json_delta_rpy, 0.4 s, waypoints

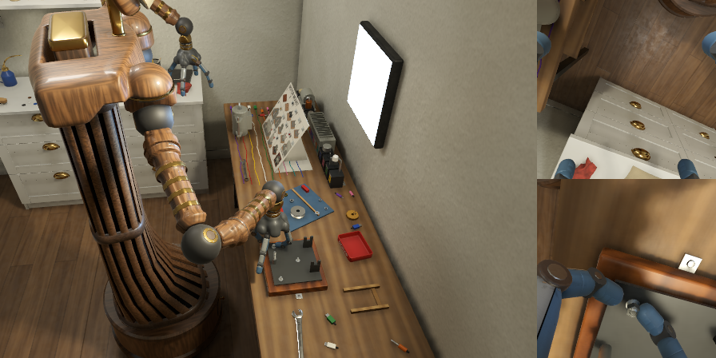R 438 -399 868, 0 0 -100, 79 -62 0, 22, tips 0 -18 163, 145 0 158, 6 23 165, -146 0 157. L 331 529 1127, 0 0 -100, -49 -87 0, 195, tips 0 110 179, 110 0 179, 0 -110 179, -110 0 179. Base. Camera 17 -1461 2166, 27 72 -64, 94 -33 2

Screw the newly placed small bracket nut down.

{"right": {"position": {"x": 20.6, "y": -11.5, "z": -1.4}, "rotation": {"roll": 0.0, "pitch": 0.2, "yaw": -0.1}, "grip": 0.09, "thumb": {"thumb_x": 0.0, "thumb_y": -0.2, "thumb_z": 0.2}, "index": {"index_x": 0.1, "index_y": 0.0, "index_z": 0.4}, "middle": {"middle_x": -6.0, "middle_y": -5.2, "middle_z": -2.3}, "ring": {"ring_x": -0.2, "ring_y": 0.0, "ring_z": -0.2}}, "left": {"position": {"x": -1.7, "y": -1.1, "z": 1.0}, "rotation": {"roll": 0.1, "pitch": -0.1, "yaw": 0.0}}, "base": {"forward": -0.6, "left": -0.1, "turn_left": 0.0}}
